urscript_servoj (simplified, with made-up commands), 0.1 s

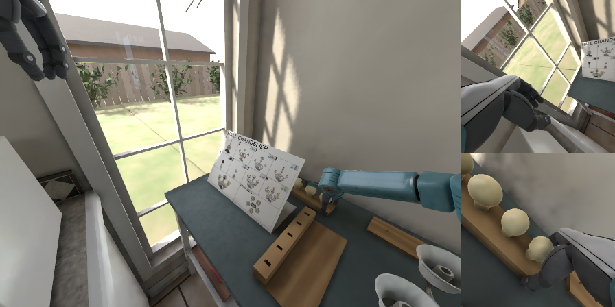R joints 106 64 -123 82 55 -67 101, 536 -555 23, -6 -3 -100, 38 -92 0, 67, tips 16 9 125, 21 93 128, 5 89 125. L joints 134 23 -58 69 73 -115 40, 538 180 540, 0 0 -100, -100 0 0, 30, tips 16 -24 124, 21 -69 125, 4 -69 125. Torso joints 217. Base. Head -16 28. Camera 195 -24 538, 85 -24 -47, -27 -96 0
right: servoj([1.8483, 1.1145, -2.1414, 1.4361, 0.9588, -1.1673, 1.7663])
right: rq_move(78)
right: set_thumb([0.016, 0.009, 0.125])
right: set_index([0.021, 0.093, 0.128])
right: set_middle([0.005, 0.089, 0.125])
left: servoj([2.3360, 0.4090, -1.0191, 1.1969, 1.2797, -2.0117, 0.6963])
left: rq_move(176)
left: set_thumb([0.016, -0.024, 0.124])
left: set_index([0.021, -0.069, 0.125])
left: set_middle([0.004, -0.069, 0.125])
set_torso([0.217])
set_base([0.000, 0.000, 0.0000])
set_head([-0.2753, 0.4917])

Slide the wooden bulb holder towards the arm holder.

right: servoj([1.8584, 1.1409, -2.1585, 1.4697, 0.9655, -1.2569, 1.7006])
right: rq_move(117)
right: set_thumb([0.014, 0.025, 0.123])
right: set_index([0.021, 0.092, 0.128])
right: set_middle([0.005, 0.079, 0.124])
left: servoj([2.3371, 0.4074, -1.0194, 1.1957, 1.2795, -2.0120, 0.6964])
left: set_thumb([0.016, -0.025, 0.124])
set_base([0.000, 0.000, 0.0003])
set_head([-0.2730, 0.4919])
